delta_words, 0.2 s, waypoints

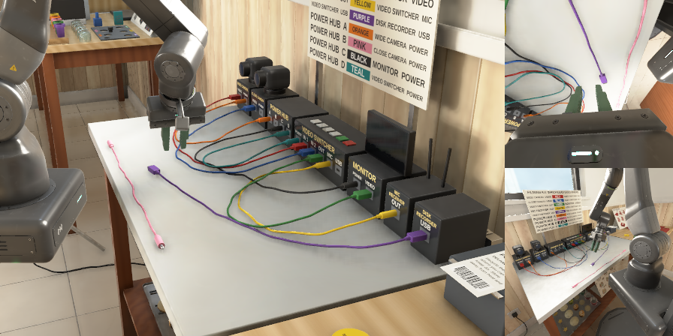R -167 450 1179, -14 89 43, -95 0 -30, 25. Camera 534, 0 40 92, 100 0 0

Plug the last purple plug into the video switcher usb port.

R left 32 down 1 away 26 ccw 9
